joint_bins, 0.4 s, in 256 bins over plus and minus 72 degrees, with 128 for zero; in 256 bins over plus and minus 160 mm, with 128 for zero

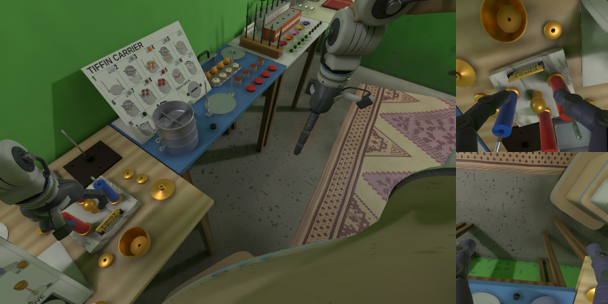R joints 133 62 -129 127 -78 14 30, 300 -387 229, 0 1 -100, -49 87 1, 126, tips 0 -74 146, 0 74 147. L joints 103 20 -113 107 -69 -1 98, 388 175 150, 11 2 -99, -20 98 -1, 49, tips 0 33 146, 0 -33 147. Torso joints 513. Base. Camera 85 -36 623, 52 -28 -81, -48 -88 0

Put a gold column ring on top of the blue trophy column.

129 128 128 128 128 129 128 255 128 128 128 128 128 128 124 122 119 147 124 113 201 100 128 128 128 128 128 128 126 128 128 128
